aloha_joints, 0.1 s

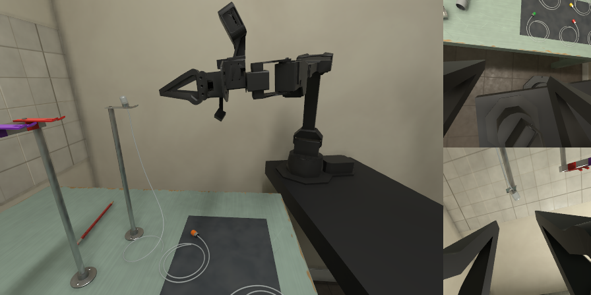R joints 55 16 80 -87 64 94, 513 -142 331, 98 -16 -9, 16 99 0, 40. L joints -47 -47 115 31 99 122, 228 498 297, 49 -23 -84, -33 -94 6, 66. Camera 454 237 347, -8 -94 -32, -100 9 -1
[-0.828, -0.817, 2.015, 0.548, 1.727, 2.137, 1.00, 0.960, 0.286, 1.388, -1.518, 1.116, 1.641, 0.60]

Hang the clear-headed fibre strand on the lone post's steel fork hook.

done
